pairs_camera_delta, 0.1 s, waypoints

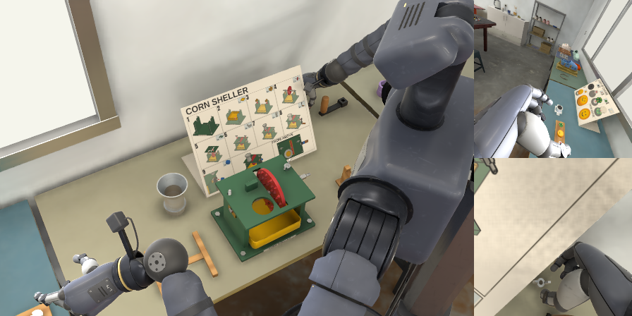R 228 -193 1773, 0 65 76, -62 -60 51, 21, tips 15 22 124, 15 72 125, 6 43 74, -10 40 66, -22 39 60. L -318 215 934, -69 -3 72, 58 -61 53, 51, tips 15 -2 125, 15 -93 125, 6 -44 74, -10 -40 66, -22 -39 60. Base. Camera 2071, 1 -65 -76

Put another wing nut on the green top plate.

R: position x=-1 y=+11 z=+12 rotation rx=+0.1 ry=-0.1 rz=-0.1 grip=+1 thumb thumb_x=+0 thumb_y=+0 thumb_z=+0 index index_x=+1 index_y=+0 index_z=+0 middle middle_x=+0 middle_y=+0 middle_z=-1 ring ring_x=+0 ring_y=+1 ring_z=-1 little little_x=+0 little_y=+0 little_z=-1 | L: position x=+0 y=+0 z=+0 grip=-1 thumb thumb_x=+1 thumb_y=+0 thumb_z=+0 index index_x=+0 index_y=+1 index_z=+0 middle middle_x=+0 middle_y=+0 middle_z=+0 ring ring_x=+0 ring_y=+0 ring_z=+0 little little_x=+0 little_y=+0 little_z=+0 | base forward=+0 left=+0 turn_left=+0.0
